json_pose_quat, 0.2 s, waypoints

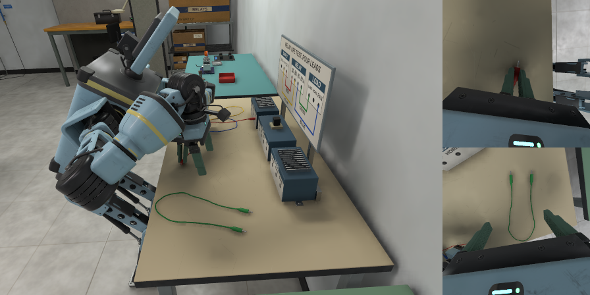R 411 -421 1053, 17 -3 -99, -18 -98 0, 110. L 305 -152 871, -11 -33 -94, -95 32 0, 11. Base. Camera 436 -1037 1467, 3 85 -53, 100 -5 -3
{"right": {"position": [0.411, -0.421, 1.053], "rotation": [0.006, 0.992, -0.088, 0.085], "gripper": 0.110}, "left": {"position": [0.305, -0.152, 0.871], "rotation": [0.143, 0.575, -0.799, 0.105], "gripper": 0.011}, "base": [0.000, 0.000, 0.000]}

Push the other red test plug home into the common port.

{"right": {"position": [0.411, -0.422, 1.053]}, "left": {"position": [0.325, -0.143, 0.911], "rotation": [0.136, 0.628, -0.757, 0.115], "gripper": 0.001}}
